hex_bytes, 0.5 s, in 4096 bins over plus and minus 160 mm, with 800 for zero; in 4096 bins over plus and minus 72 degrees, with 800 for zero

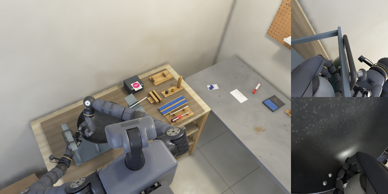R -362 1296 720, -66 49 -57, 72 63 -30, 0, tips 17 36 106, 19 54 108, 6 44 67, -10 42 59, -22 41 53. L -366 1303 724, 78 -38 50, 43 -25 -86, 0, tips 18 -37 107, 19 -54 108, 7 -44 66, -10 -42 58, -22 -41 53. Base. Camera 1478, 1 78 62, 100 -2 0

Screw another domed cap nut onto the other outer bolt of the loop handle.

82A8137E280182E2D2FA17F47AB8127F5865824800800800800800800800800800800800800800800800FFA800800800800800800800800800800800800800800800800800800
